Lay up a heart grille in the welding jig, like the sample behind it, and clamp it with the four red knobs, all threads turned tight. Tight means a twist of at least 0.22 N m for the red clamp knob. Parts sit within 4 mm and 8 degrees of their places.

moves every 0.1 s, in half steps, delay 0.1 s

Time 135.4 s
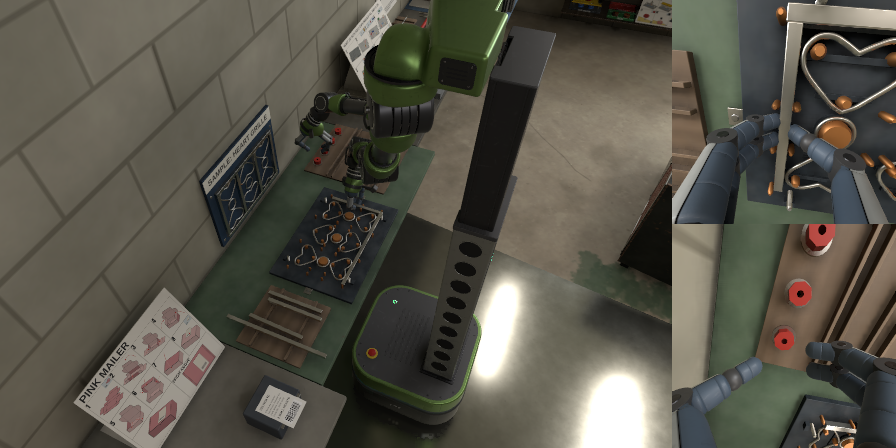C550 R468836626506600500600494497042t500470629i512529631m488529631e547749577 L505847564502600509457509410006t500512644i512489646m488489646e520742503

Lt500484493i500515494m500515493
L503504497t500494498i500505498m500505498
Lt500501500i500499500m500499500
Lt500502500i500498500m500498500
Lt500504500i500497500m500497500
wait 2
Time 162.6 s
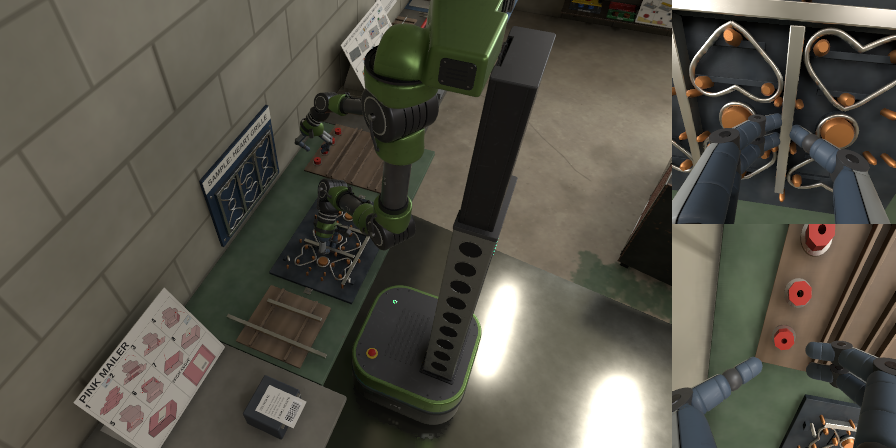C550 R468836626506600500600494497042t500470629i512529631m488529631e547749577 L481847515503600507458508410006t500514644i512491646m488491646e525754458

L509502496
hold
hold
L502500499
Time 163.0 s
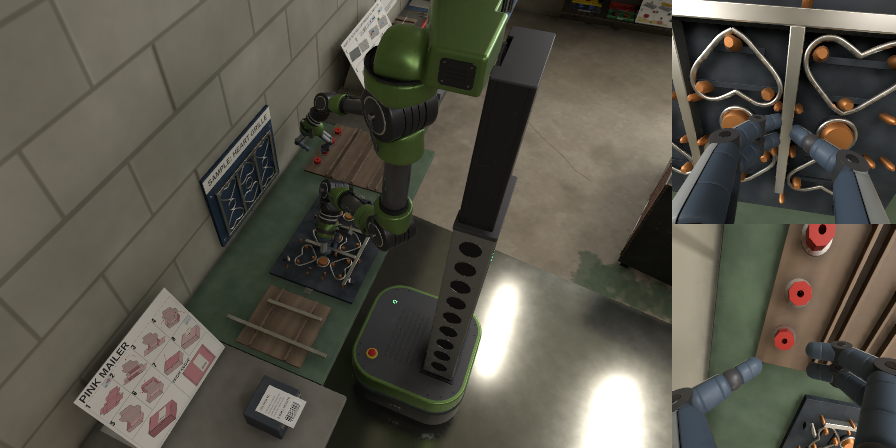C550 R468836626506600500600494497042t500470629i512529631m488529631e547749577 L482847514503600507458508410006t500514644i512491646m488491646e526754458

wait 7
L502502499t500486494i500514494m500513494
L503504497t500496499i500504499m500504499
L505504496t500501500i500499500m500499500
Lt500502500i500498500m500498500
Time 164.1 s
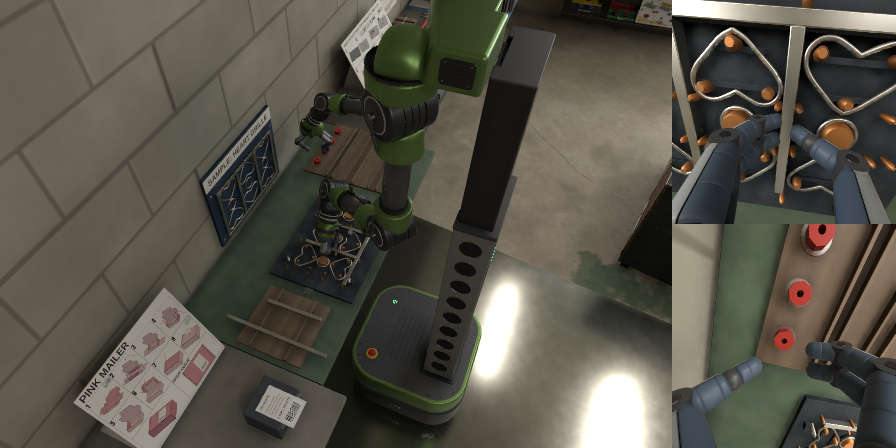C550 R468836626506600500600494497042t500470629i512529631m488529631e547749577 L482847514503600507458508410007t500514644i512490647m488490646e526754458

Lt500503500i500498499m500498499
hold
hold
hold
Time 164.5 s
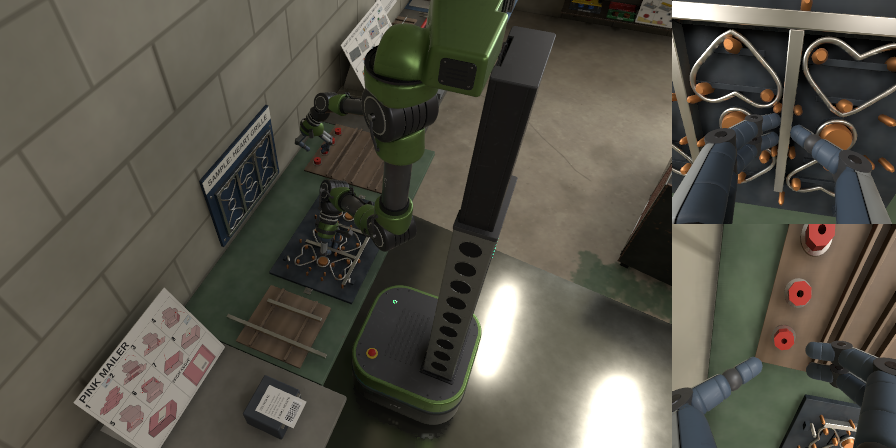C550 R468836626506600500600494497042t500470629i512529631m488529631e547749577 L482847514503600507458508410011t500516643i512488646m488487645e526754457

Lt500503501
hold
L502500499
L502492499t500503501
L501482497t500505501i500498500m500498500
L496466491t500501500i500497500m500497500
L491458480i500494501m500495501
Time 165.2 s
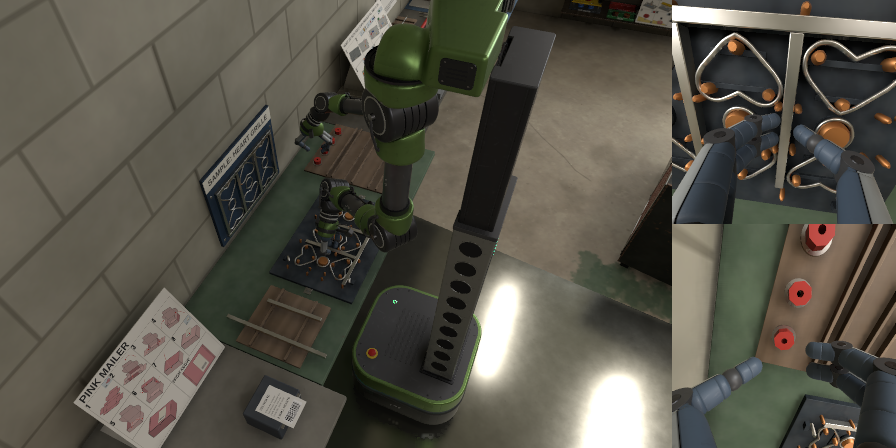C550 R468836626506600500600494497042t500470629i512529631m488529631e547749577 L482845514503600507458508410016t500520644i512487646m488487645e526754457

L481462458t500499501m500495501
L470474435t500500501
L456488404
L444496383i500499500
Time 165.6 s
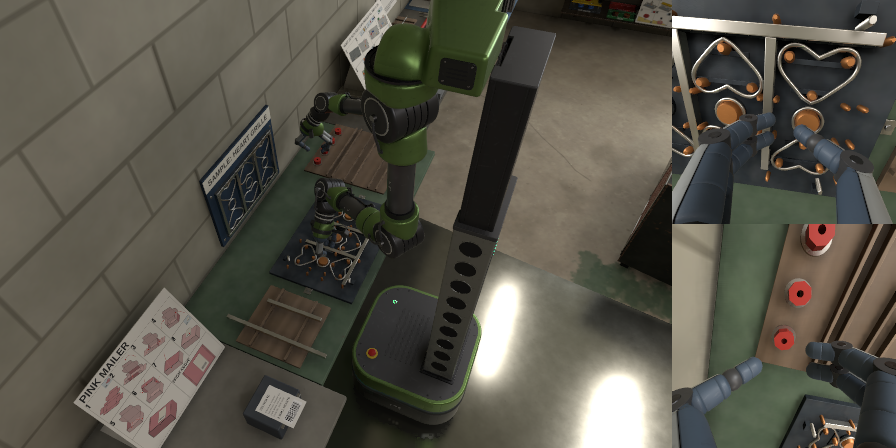C550 R468836626506600500600494497042t500470629i512529631m488529631e547749577 L478839506504600507458508410020t500520645i512482647m488482646e530754452

L439500367
L436502360
L435502358
L434502361499500503500
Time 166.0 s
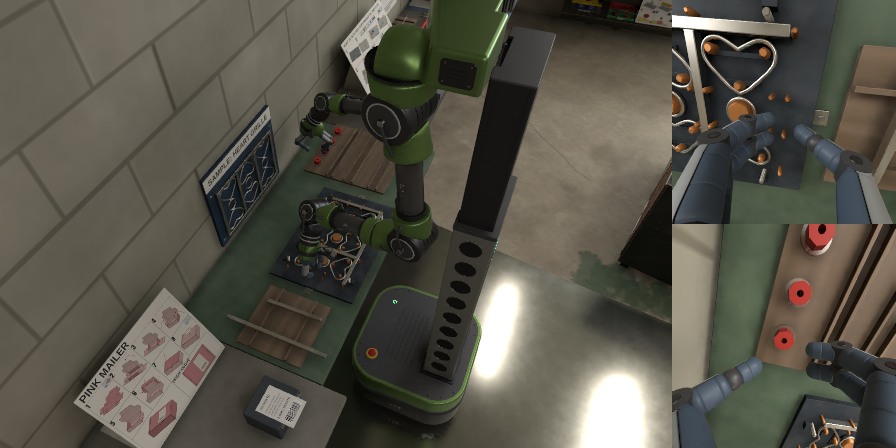C550 R468836626506600500600494497042t500470629i512529631m488529631e547749577 L467838483504600508458509410021t500520645i512481647m488482646e538753448

L438502370
L446502384
L457502407
L469504433
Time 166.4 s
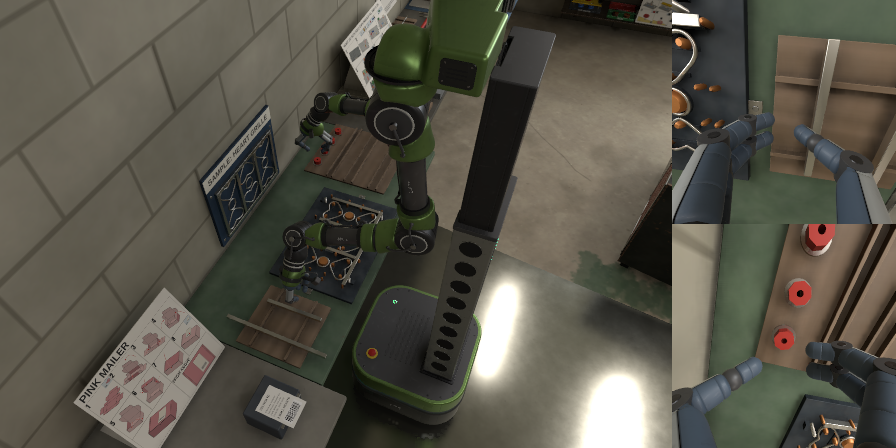C550 R468836626506600500600494497042t500470629i512529631m488529631e547749577 L457838462504600508458509410021t500520645i512481647m488482646e541753454

L481508463
L492512484
hold
L501506497
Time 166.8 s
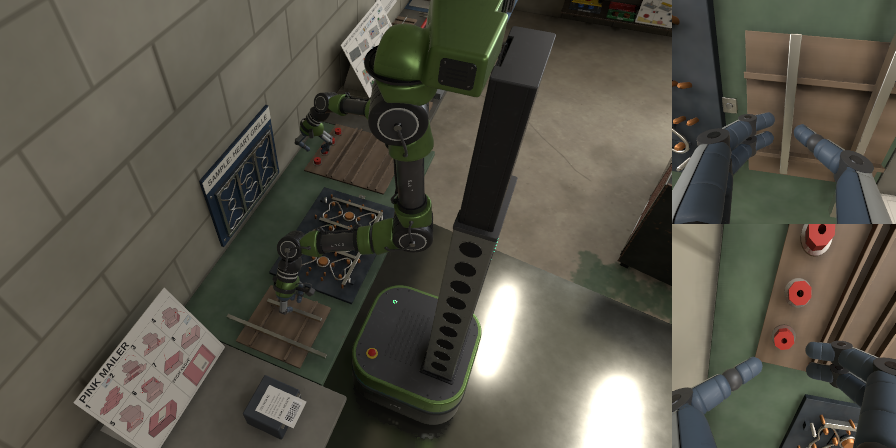C550 R468836626506600500600494497042t500470629i512529631m488529631e547749577 L454839455504600508458509410021t500520645i512481647m488482646e539753456

hold
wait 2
L502508499500498500500
L502516499500496500500
L501524497
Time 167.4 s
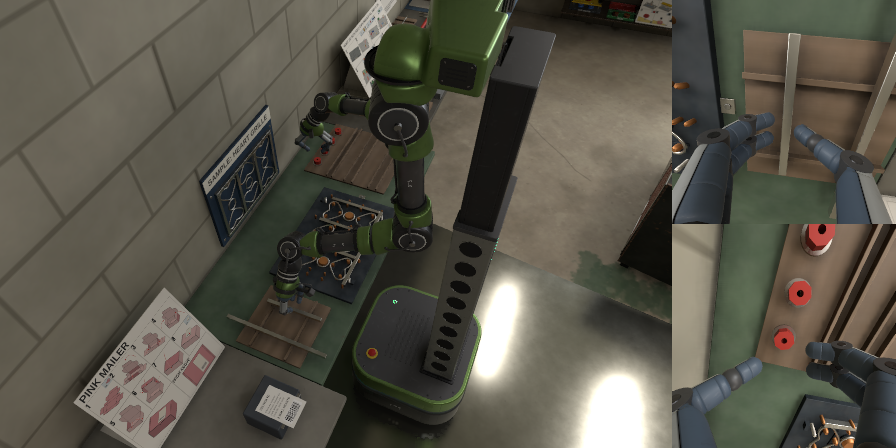C550 R468836626506600500600494497042t500470629i512529631m488529631e547749577 L453840455503600508458508410021t500520645i512481647m488482646e539753456

L501528497500496500500
L501526497
L501522497t500497500i500504500m500503500
L502516499t500496500i500505500m500504500
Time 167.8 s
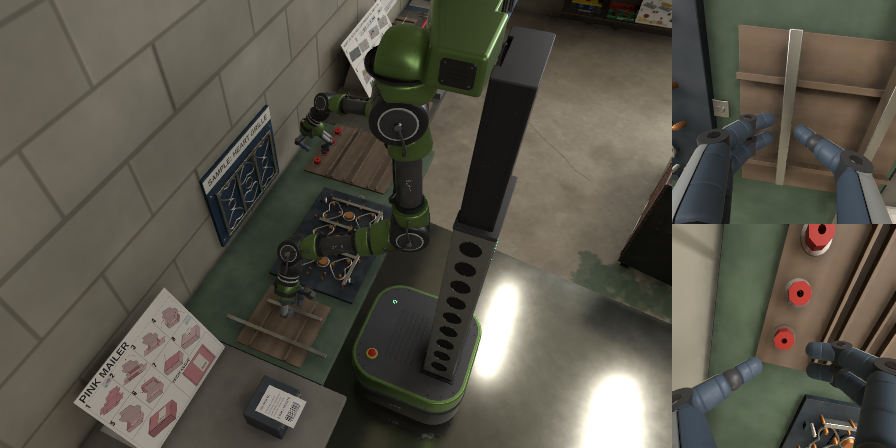C550 R468836626506600500600494497042t500470629i512529631m488529631e547749577 L454844455503600508460508409021t500520645i512481647m488482646e537754457

L502510499t500496500i500505500m500504500
Lt500496500i500505500m500504500
Lt500496500i500505500m500504500
Lt500496500i500505500m500504500
